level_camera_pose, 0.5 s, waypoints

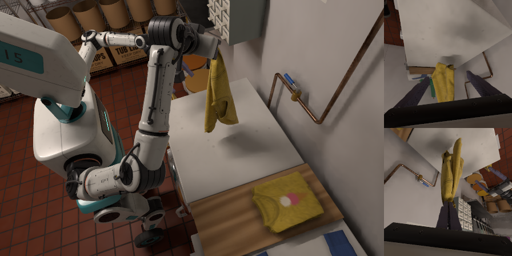R 13 436 581, 36 69 63, -87 1 49, 3. L -131 740 784, 64 53 -56, 66 -1 75, 118. Base. Camera 947, -9 82 57, 99 11 0
R503609395536569563413501549003 L467685446564553444566499575118 B500500500

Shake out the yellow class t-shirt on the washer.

R505609394553568551430501571003 L465686438569550448560500580114
